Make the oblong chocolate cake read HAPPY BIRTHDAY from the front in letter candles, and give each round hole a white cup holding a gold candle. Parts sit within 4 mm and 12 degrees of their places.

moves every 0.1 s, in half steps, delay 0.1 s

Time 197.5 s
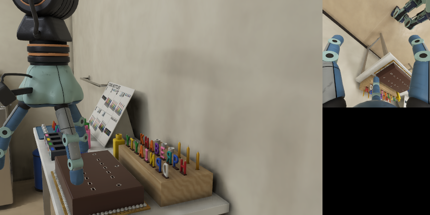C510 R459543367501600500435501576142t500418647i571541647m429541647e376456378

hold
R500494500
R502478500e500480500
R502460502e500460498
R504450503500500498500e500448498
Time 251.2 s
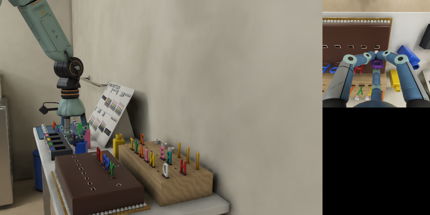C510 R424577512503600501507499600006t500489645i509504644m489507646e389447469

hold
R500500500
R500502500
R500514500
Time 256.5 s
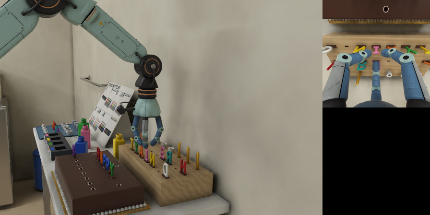C510 R489574497500600500507500600026t500480646i518510647m481510647e422466467

R500532500t500505500i495498500m505498500
R500526498t500509500
R500518500t500504500i495498500m505497500
R500508500t500505500i495497500m505497500
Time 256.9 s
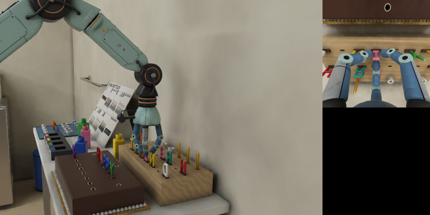C510 R490581497500600500507500600019t500483646i516509647m484509647e424469468

Rt500503500i496497500m505497500
Rt500502499i497498498m503498498
Rt500505498i494496497m506496497
Rt500501500i497498499m503498499
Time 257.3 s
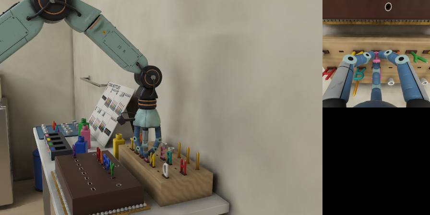C510 R490582497500600500507500600009t500488646i511506647m489506647e425469468

Rt500504499i495497498m506497498
R500494500
R500488500
R500476500
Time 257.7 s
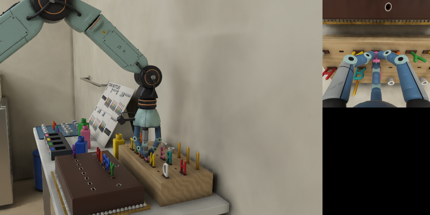C510 R490581497500600500507500600006t500489646i510505646m491505646e425469468

R500466500
R500454500
R496446501
R471446504
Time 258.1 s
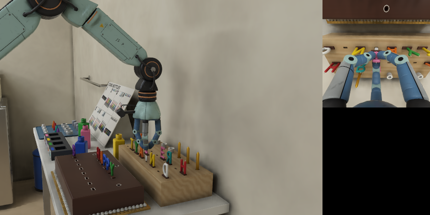C510 R490574497500600500507500600005t500489646i510505646m491505646e422466467

R441452506
R416464507
R400476509
R396488510
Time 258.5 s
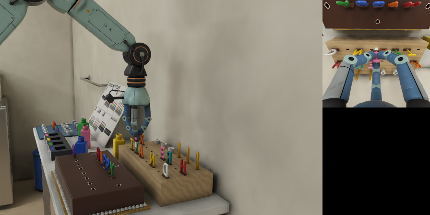C510 R478564498500600500507499600005t500489646i510505646m491505646e411456465

R393496512
R393502512
R394508510498500502500
R396518508
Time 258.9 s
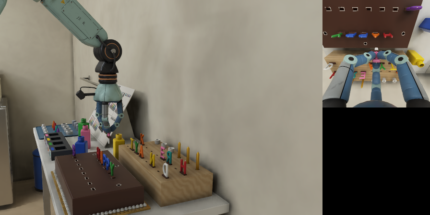C510 R455562501501600501507499600005t500489646i510505646m491505646e396447462

R402528509
R418538507
R443542504
R465540503
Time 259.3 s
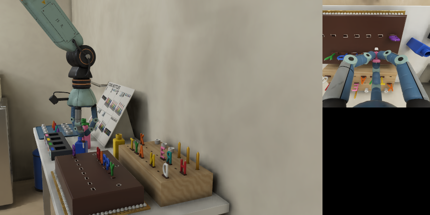C510 R434568503501600500507500600005t500489646i510505646m491505646e388444462

R486530502
R496516499
hold
R500500500
